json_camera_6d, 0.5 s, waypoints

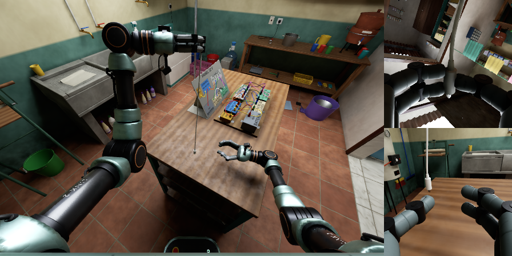R 156 109 750, -95 -20 23, 31 -71 63, 32, tips 0 -25 145, 12 24 147, -12 24 147. L 37 -247 420, 98 -7 18, -19 -45 87, 8, tips 0 15 129, 12 -10 130, -12 -10 130. Base. Head 0 48. Camera 746, 0 -67 -74
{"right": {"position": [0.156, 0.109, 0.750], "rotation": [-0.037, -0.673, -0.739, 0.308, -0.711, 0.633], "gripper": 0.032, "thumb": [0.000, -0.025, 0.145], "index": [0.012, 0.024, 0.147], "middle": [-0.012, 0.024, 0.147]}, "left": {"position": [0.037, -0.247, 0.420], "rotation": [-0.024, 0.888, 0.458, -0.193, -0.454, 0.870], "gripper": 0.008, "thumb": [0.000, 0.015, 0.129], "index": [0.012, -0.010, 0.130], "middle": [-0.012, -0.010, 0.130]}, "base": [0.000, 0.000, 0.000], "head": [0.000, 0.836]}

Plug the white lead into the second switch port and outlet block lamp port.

{"right": {"position": [0.156, 0.109, 0.750], "rotation": [-0.038, -0.673, -0.739, 0.308, -0.711, 0.632], "gripper": 0.032, "thumb": [0.000, -0.025, 0.145], "index": [0.012, 0.024, 0.147], "middle": [-0.012, 0.024, 0.147]}, "left": {"position": [0.037, -0.247, 0.420], "rotation": [-0.023, 0.888, 0.458, -0.193, -0.454, 0.870], "gripper": 0.000, "thumb": [0.000, 0.002, 0.121], "index": [0.012, 0.001, 0.124], "middle": [-0.012, 0.002, 0.123]}, "base": [0.000, 0.000, 0.000], "head": [0.000, 0.837]}
